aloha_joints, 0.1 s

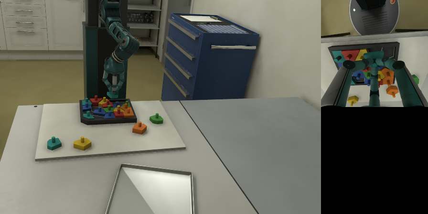R joints -8 -19 100 -28 -110 -45, 208 -33 101, 0 -1 -100, 65 76 0, 7, tips 0 -12 151, 11 6 151, -10 6 151. Torso joints 826. Base. Camera 1451 -353 691, -81 37 -46, 37 92 10
[-0.133, -0.334, 1.749, -0.484, -1.928, -0.784, 0.05, 0.000, -0.012, 0.151, 0.011, 0.006, 0.151, -0.010, 0.006, 0.151, 0.826, 0.000, 0.000, 0.000]

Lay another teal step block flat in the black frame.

[-0.135, -0.326, 1.705, -0.470, -1.896, -0.765, 0.00, 0.000, -0.001, 0.145, -0.005, -0.005, 0.140, 0.006, -0.004, 0.140, 0.826, 0.000, 0.000, 0.000]
